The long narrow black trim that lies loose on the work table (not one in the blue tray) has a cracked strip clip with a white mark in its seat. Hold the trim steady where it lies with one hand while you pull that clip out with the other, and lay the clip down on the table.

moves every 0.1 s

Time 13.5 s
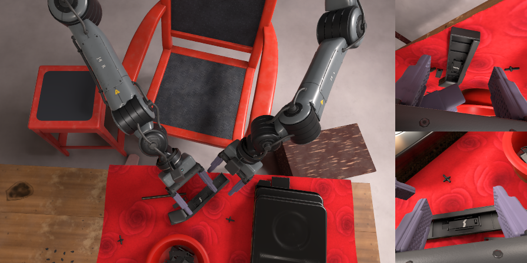C572 R505701264555555437425498433071e431640370 L518707278457582462566500425067e591653365

R501510500 L498518498
R501509500 L499513499
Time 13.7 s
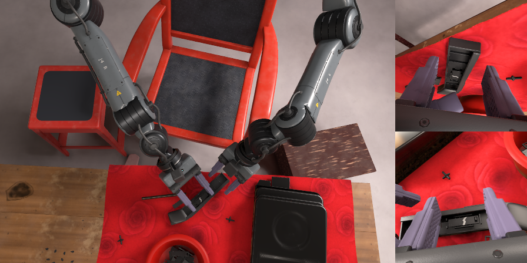C572 R505703264555555437425498433055e432641370 L518711277458582462566500425056e590653365

R501509500 L500508500500500500460
R500510501 L500504500500499500460
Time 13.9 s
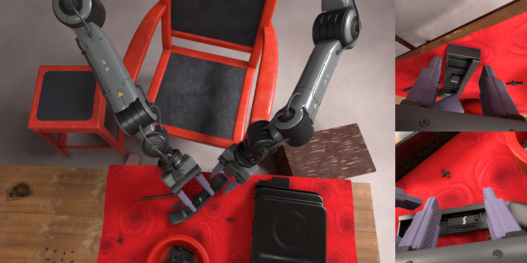C572 R506705264555554437425498434055e432642371 L518713277458582462566500425042e590654366

R501509501 L500502500500499500460
R500507500 L500501500500500500490
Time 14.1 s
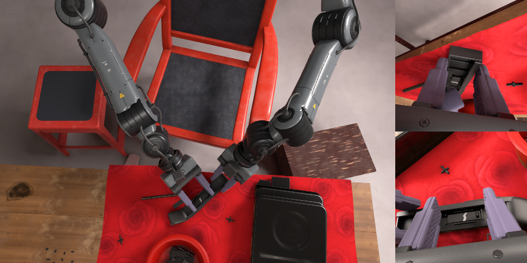C572 R506707264555555437425499434055e433643371 L517713277458582462567500426035e590654366

R500506500 L500501500500500500490
R500505500 L500501500500500500490
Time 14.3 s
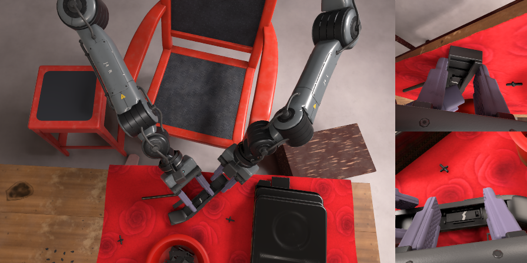C572 R506709264555554437425498434055e434643371 L518713277458582462567500426035e590654366

R500504500
L500502500
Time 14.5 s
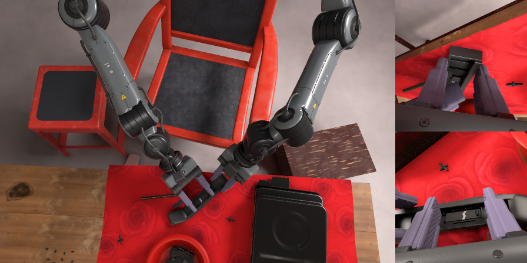C572 R506709264555554437425498433055e434644371 L518713277458582462567500426035e590654366

hold
L500502501
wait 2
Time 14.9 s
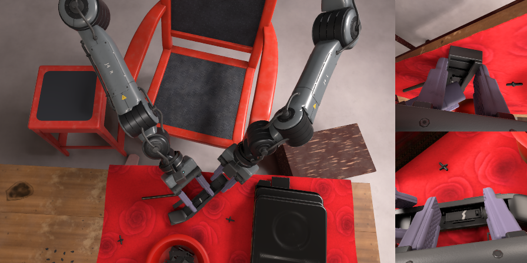C572 R506710264555554437425498434055e434644371 L517713277458582461567500426035e590654366

R500500501
hold
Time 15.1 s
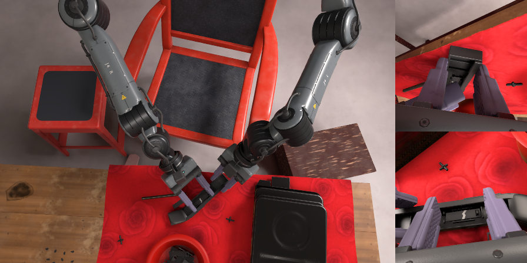C572 R506709264555554437425498434055e434644371 L517713277457582461567500426035e590654366

hold
hold
hold
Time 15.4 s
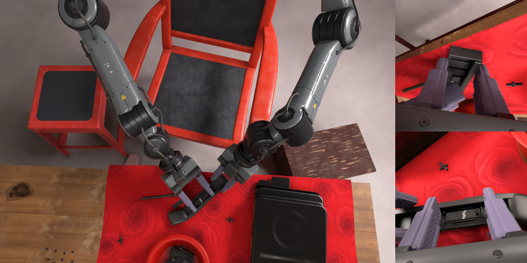C572 R506709264555554437425498434055e434644371 L517713277457582461567500426035e590654366

hold
hold
hold
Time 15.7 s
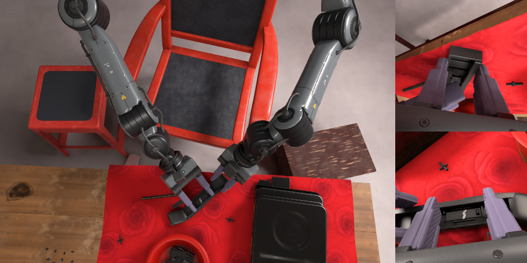C572 R506709264555554437425498434055e434644371 L518713277458582462567500426035e590654366

hold
hold
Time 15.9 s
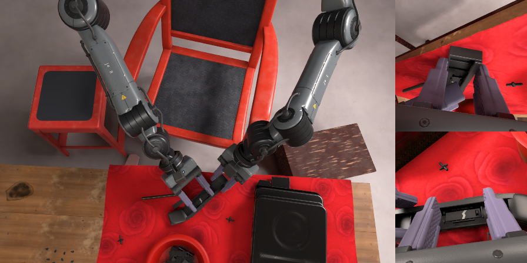C572 R506709264555554437425498434055e434644371 L517713277457582461567500426035e590654366

hold
hold
